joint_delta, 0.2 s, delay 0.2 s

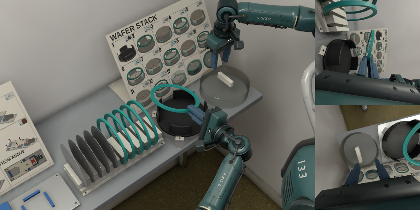R joints 100 51 -97 79 -84 91 -139, 535 -333 1041, 1 1 -100, 24 97 1, 44. L joints 39 3 -74 101 -38 -71 -38, 501 -113 1014, 97 -24 -10, 1 -34 94, 6. Torso joints 429. Base. Camera 83 564 1920, 42 -52 -74, -79 -61 -2

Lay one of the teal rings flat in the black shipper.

L443460514440433544662494
